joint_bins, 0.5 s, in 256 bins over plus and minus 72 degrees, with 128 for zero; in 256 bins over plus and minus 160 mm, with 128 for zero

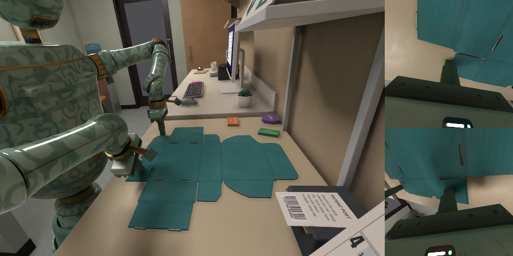R joints 87 51 -100 133 -121 60 -113, 346 -81 21, 1 50 -87, 0 -87 -50, 0. L joints 114 44 -126 133 102 -76 110, 348 187 12, 0 1 -100, 0 -100 -1, 0. Torso joints 302. Base. Camera 589 -533 364, -13 90 -42, 99 11 -9

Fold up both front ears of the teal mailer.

128 128 128 128 128 128 128 0 124 154 138 132 132 148 97 0 128 128 128 128
